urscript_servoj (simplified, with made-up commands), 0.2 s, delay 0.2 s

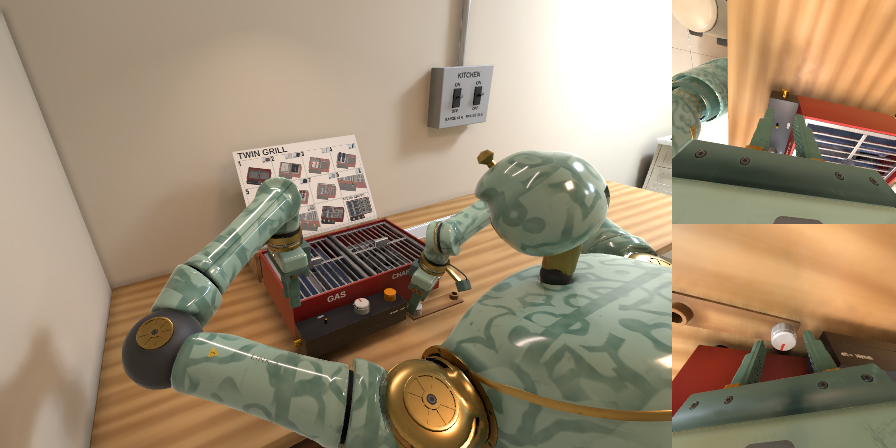R joints 124 27 -108 122 108 -80 91, 465 -57 38, 23 12 -97, -46 89 0, 53. L joints 124 56 -84 110 158 -134 16, 473 268 177, 0 -1 -100, 100 -1 0, 28. Torso joints 194. Base. Camera -81 432 606, 81 -40 -43, -46 -89 -4
right: servoj([2.1729, 0.4713, -1.8898, 2.1289, 1.8894, -1.3889, 1.5877])
right: rq_move(131)
left: servoj([2.1667, 0.9840, -1.4678, 1.9238, 2.7586, -2.3379, 0.2777])
left: rq_move(191)
set_torso([0.194])
set_base([0.000, 0.000, 0.0000])

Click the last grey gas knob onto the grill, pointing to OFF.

right: servoj([2.1458, 0.4631, -1.9045, 2.1231, 1.8451, -1.3776, 1.5968])
right: rq_move(224)
